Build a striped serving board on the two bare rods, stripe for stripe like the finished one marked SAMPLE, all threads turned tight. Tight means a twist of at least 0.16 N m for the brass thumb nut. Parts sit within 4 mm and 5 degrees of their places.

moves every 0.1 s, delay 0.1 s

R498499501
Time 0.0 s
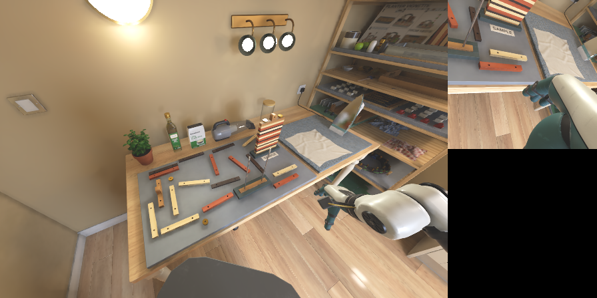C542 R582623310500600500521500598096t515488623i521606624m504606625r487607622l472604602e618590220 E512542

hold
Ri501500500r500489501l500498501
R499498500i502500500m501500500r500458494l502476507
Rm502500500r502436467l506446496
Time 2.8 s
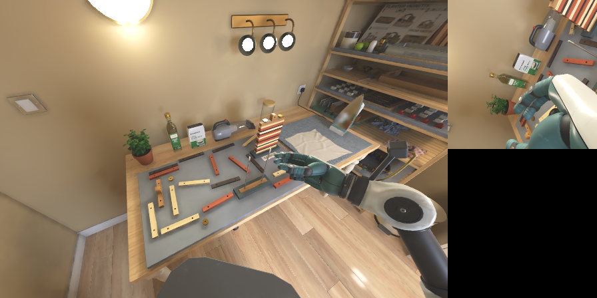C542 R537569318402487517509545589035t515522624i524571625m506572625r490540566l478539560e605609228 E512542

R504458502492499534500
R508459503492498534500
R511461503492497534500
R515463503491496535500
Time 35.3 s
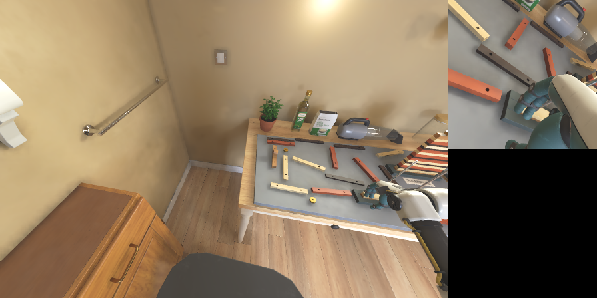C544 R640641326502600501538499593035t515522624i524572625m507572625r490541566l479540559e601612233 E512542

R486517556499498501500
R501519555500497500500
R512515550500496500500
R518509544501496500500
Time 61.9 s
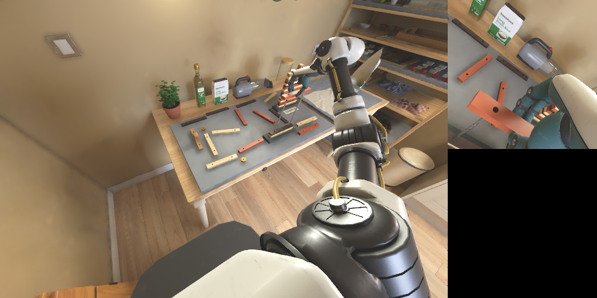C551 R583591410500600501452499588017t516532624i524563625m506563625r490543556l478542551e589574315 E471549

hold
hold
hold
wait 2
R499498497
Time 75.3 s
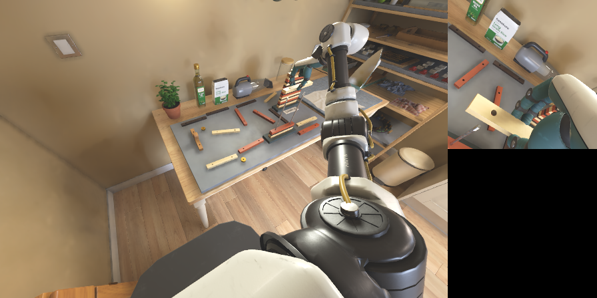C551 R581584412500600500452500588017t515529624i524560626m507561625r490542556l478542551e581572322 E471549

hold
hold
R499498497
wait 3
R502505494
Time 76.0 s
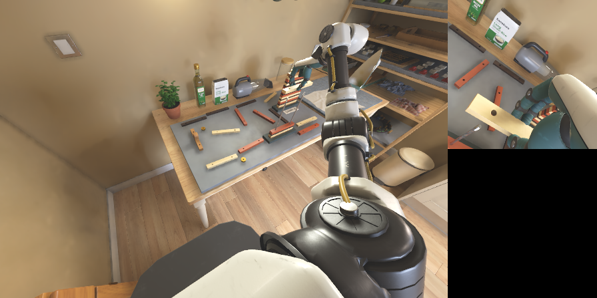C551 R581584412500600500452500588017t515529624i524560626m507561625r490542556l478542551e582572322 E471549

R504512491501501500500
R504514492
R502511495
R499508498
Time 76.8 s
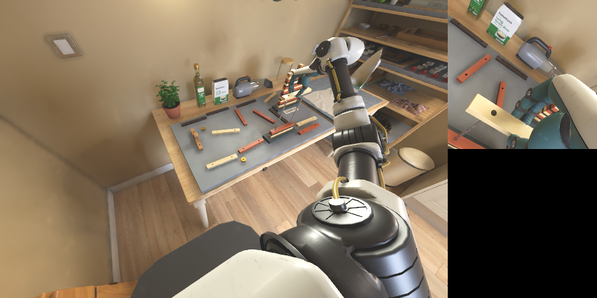C551 R583591410500600501453499588017t515529624i524560626m507561625r490542556l478542551e589574315 E471549

hold
hold
hold
R498498500499500499500t503520494i498489496r499501499
R497501501497500499500
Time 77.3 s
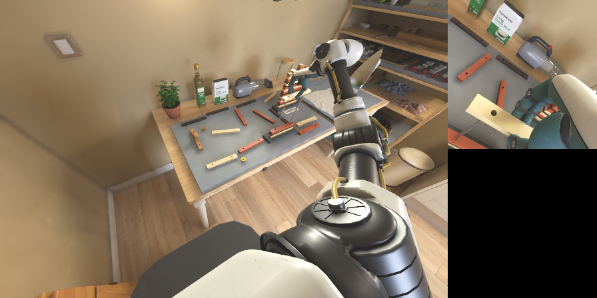C551 R583592410500600501453499588017t515529624i524560626m507561625r490542556l478542551e589574316 E471549

R497518500497500499500
R498533499
R500529498
R500512498
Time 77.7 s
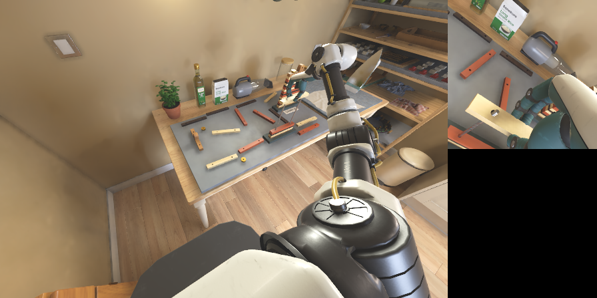C551 R582601411501600498453502588017t515529624i524560625m507561625r489543556l478542551e587578316 E471549

hold
hold
hold
hold
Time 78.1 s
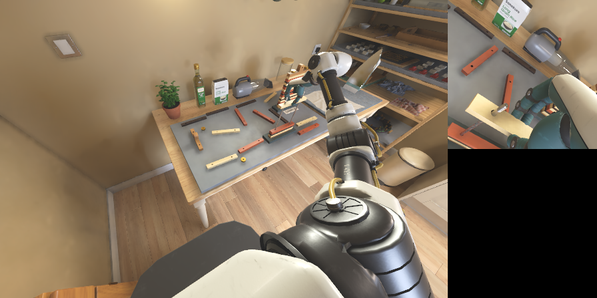C551 R582602411501600498453502588017t515529624i524560625m507561625r489543556l478542551e587578315 E471549

R501511497502500500500
R501524496503500501500
R501534495
R501535497
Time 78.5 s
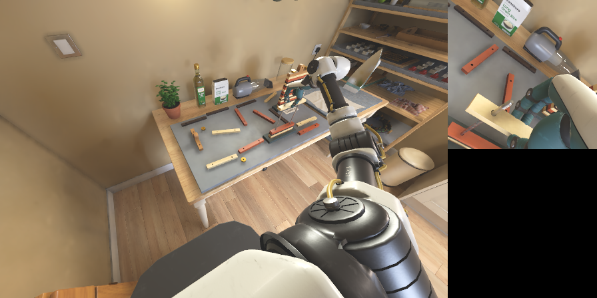C551 R582609410500600500453500588017t515529624i524560625m507561625r489543556l478542551e591579311 E471549

R500537498
R499538499
R499538499501500500500
R499538498
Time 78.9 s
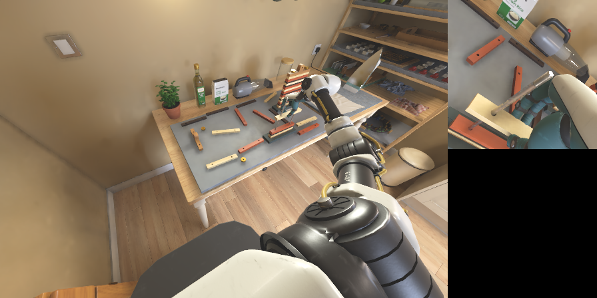C551 R583624410500600500453500588017t515529624i524560625m507561625r489543556l478542551e589585310 E471549

R499536498
R499532498
R499524498
R499516498t502516496i498492497m499493497
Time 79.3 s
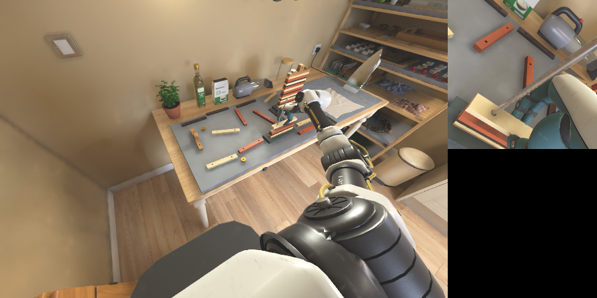C551 R583638410499600501453499588017t515529624i524560625m507561625r489543556l478542551e586590309 E471549

R499508498t501505499i499497499m500497499
Rt500499500i500501500m500501500
Rt500497500i501503500m500503500
Rt500495500i500505500m500505500
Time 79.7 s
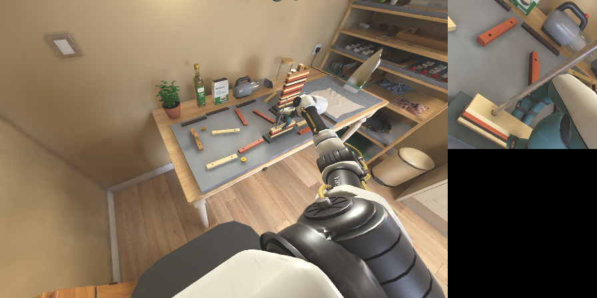C551 R583641410500600501453499588020t515527625i524561625m507562625r489543556l478542551e585591310 E471549

Rt500493500i500510500m500510500r500498504l501498503
Rt500497500i500508500m500507500r500499503l500499503
Ri500504500r500498507l501498506
Rt500502500r500500504
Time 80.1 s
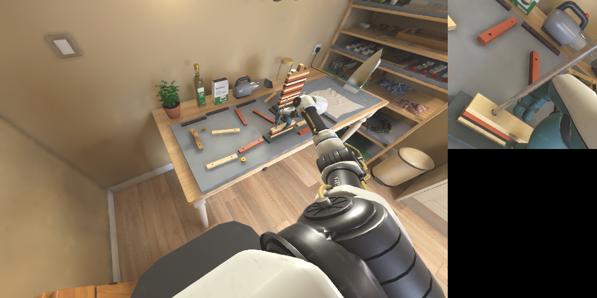C551 R582641410500600501453499588034t515521625i524571625m507570625r490542559l478540554e585591309 E471549

Rl500500503
Rr500500502l500500502
Rr500500502l500500502
hold
Rr500500502
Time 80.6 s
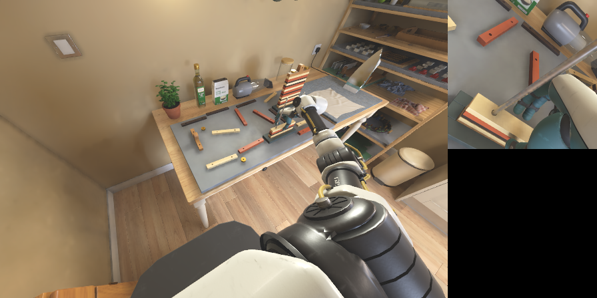C551 R582641410500600501453499588032t515523625i524570625m507570625r490541564l478539559e585591310 E471549

R500491499t500499500i500502500m500501500
R500479498r500499501
R499460498
R500443498
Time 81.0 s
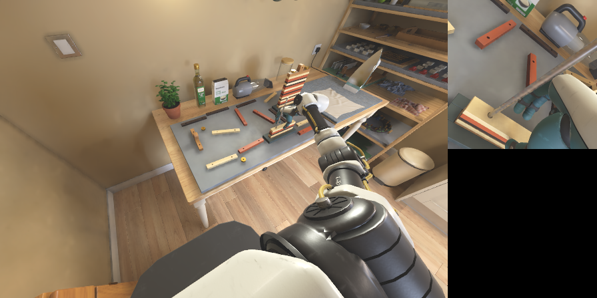C551 R582635410500600501453499588034t515522625i524572625m507571625r490541566l478539559e588589309 E471549

R500431498
R499425498
R499424498
R499425498
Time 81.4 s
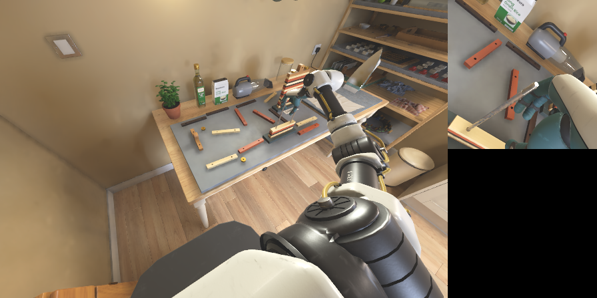C551 R582608410500600501453499588035t515522625i524572625m507571625r490540566l478539559e592578311 E471549

R500433498
R499445498
R495465502499502500500
R487482510499505500500
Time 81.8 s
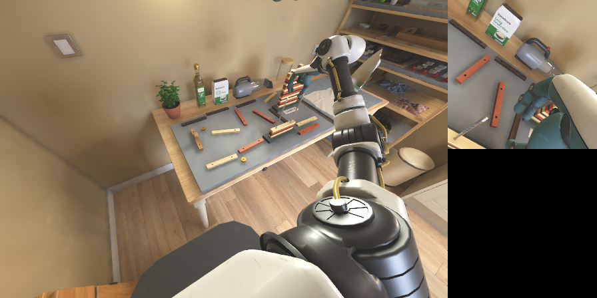C551 R582587411500600501454499589035t515522625i524572625m507571625r490540566l478539559e586573318 E471549

R474501520500511500500
R460517528500517500500
R451531529500521499500
R448541525500522499500
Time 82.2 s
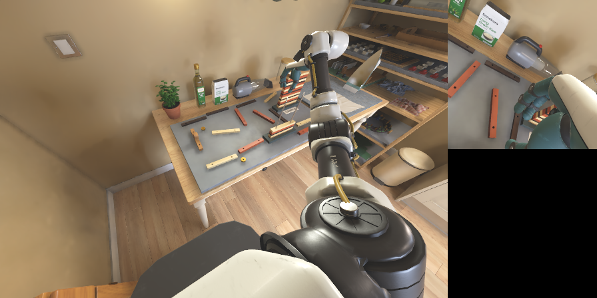C551 R569591420499600500472499596035t515522625i524572625m507571625r490540566l478539559e569579326 E471549

R452551517500520499500
R461560508500517499500
R471567502500513500500
R480571499501510500500
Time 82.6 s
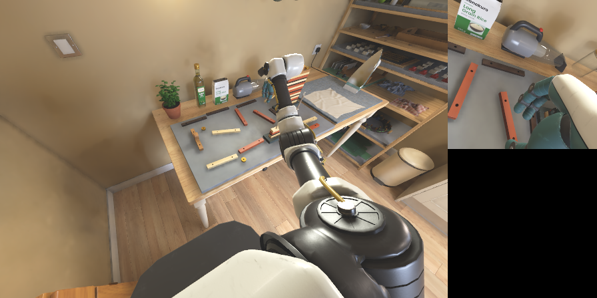C551 R554614425500600500495500600035t515522625i524572625m507571625r490540566l478539559e556591325 E471549

R488571497501507500500
R493570496
R497560496500502500500
R499545497
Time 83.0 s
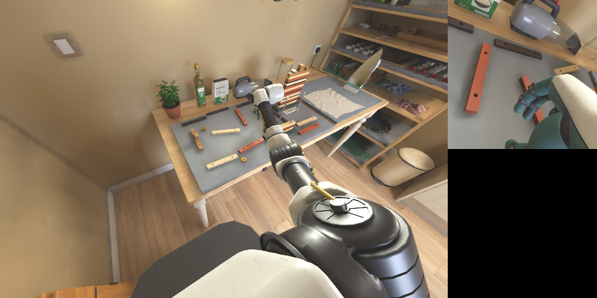C551 R551641425500600500501500600035t515522625i524572625m507571625r490540566l478539559e551601320 E471549

R500526498
R500512498
hold
hold
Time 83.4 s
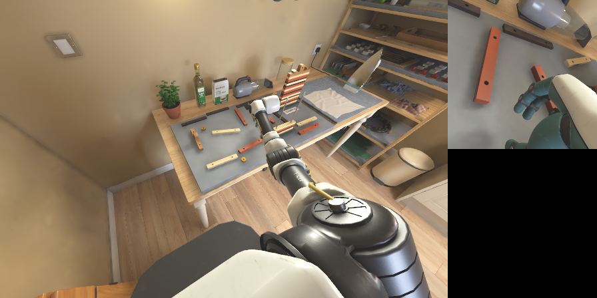C551 R551648424500600500502500600035t515522625i524572625m507571625r490540566l478539559e550602320 E471549

hold
hold
hold
R500497499
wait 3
B500500501
B501499508
B502496521
R499498499 B503494536
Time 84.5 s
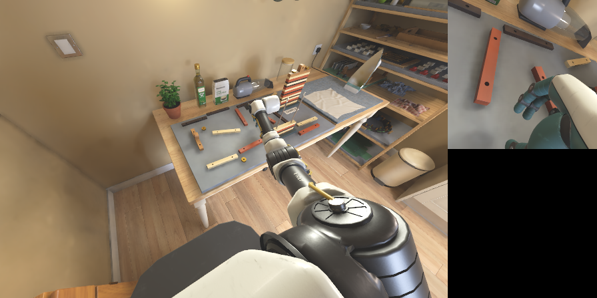C550 R551648425500600500502500600035t515522625i524572625m507571625r490540566l478539559e549602321 E471549

B505492549
B506490560
B507488570
B508488575
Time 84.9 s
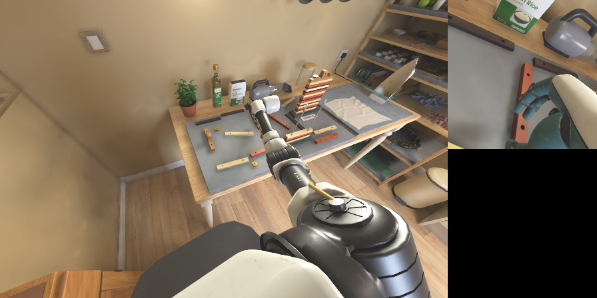C551 R551648425500600500502500600035t515522625i524572625m507571625r490540566l478539559e548602322 E471549

B508488576
B508488573
B507489568
B506490559
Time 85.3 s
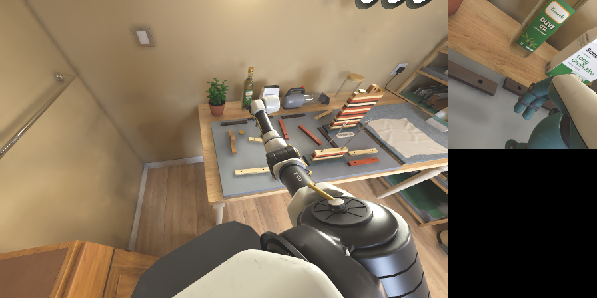C551 R551648425500600500502500600035t515522625i524572625m507571625r490540566l478539559e548602321 E471549

B504492548
B503495533
B502498517
hold
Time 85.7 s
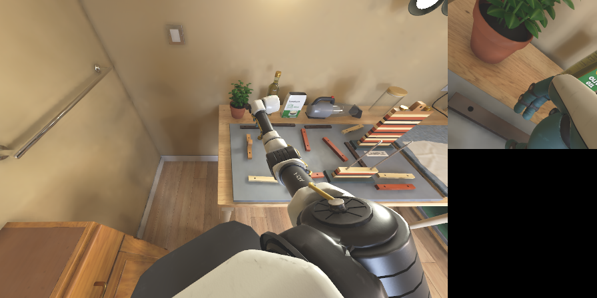C551 R551648424500600500502500600035t515522625i524572625m507571625r490540566l478539559e550602319 E471549

hold
hold
hold
hold
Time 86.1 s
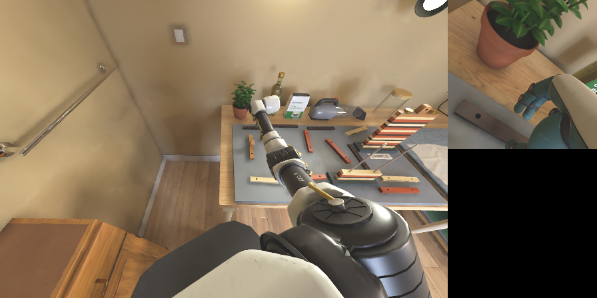C551 R551648425500600500502500600035t515522625i524572625m507571625r490540566l478539559e550602320 E471549

hold
hold
R494501498i500499500
R490505498500499500500
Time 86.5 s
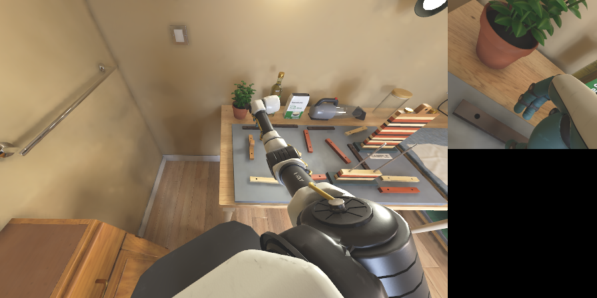C551 R551648425500600500502500600034t515522625i524572625m507571625r490540566l478539559e550602320 E471549

R490513498
R495517499
R498518498
R499513498t500506500i500495500m500495500
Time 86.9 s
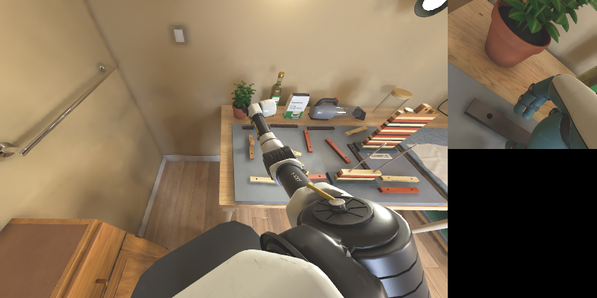C551 R548655425500600499501501600034t515522625i524571625m507571625r490540566l478539559e547602320 E471549

R500507498
R500502499i500495500m500495500
Rt500506500i500495500m500495500
R500500499t500504499i500498500m500498500
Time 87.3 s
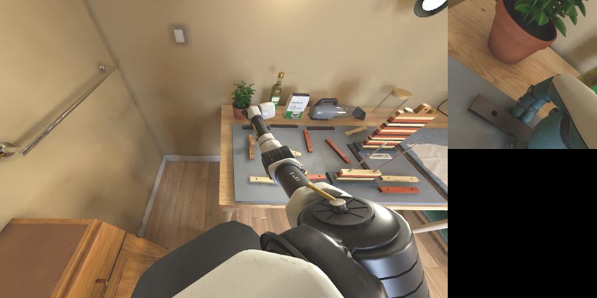C550 R548657425500600500501500600024t515526625i524565625m507565625r490540566l478539559e546602321 E471549

Rt500508498i499497499m499498499
Rt501515496i499494498m499494498r500500497l501500498
R500499498t502522493i498490497m499491496
Rt502521493i499490497m500490496r500500497l501501497
